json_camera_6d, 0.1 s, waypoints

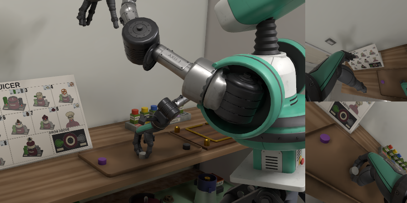R -33 191 1569, -4 96 27, -66 -23 72, 24, tips 15 29 124, 24 67 125, 6 67 125, -10 40 65, -22 39 58. L -169 -257 1397, -4 96 27, 87 16 -46, 96, tips 15 12 123, 21 -106 124, 4 -106 125, -13 -107 122, -28 -104 102. Base. Camera 637, 4 -96 -27
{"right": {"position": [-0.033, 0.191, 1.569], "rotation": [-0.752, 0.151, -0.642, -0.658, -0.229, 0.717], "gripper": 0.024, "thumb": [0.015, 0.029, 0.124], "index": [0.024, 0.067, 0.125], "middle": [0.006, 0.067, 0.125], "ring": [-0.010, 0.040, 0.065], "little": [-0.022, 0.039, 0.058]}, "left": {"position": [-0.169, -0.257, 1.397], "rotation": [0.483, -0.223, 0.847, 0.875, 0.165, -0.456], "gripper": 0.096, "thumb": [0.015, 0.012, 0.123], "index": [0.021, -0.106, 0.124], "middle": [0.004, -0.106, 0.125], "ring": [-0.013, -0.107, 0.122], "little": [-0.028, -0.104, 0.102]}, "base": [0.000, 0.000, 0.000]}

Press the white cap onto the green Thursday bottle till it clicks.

{"right": {"position": [-0.026, 0.162, 1.593], "rotation": [-0.749, 0.150, -0.646, -0.662, -0.224, 0.715], "gripper": 0.008, "thumb": [0.017, 0.046, 0.118], "index": [0.023, 0.058, 0.123], "middle": [0.006, 0.059, 0.122], "ring": [-0.010, 0.040, 0.060], "little": [-0.020, 0.040, 0.056]}, "left": {"position": [-0.169, -0.257, 1.398], "rotation": [0.483, -0.221, 0.847, 0.875, 0.166, -0.455], "gripper": 0.096, "thumb": [0.015, 0.012, 0.123], "index": [0.021, -0.106, 0.124], "middle": [0.004, -0.106, 0.125], "ring": [-0.013, -0.107, 0.122], "little": [-0.028, -0.104, 0.102]}, "base": [0.000, -0.001, 0.001]}
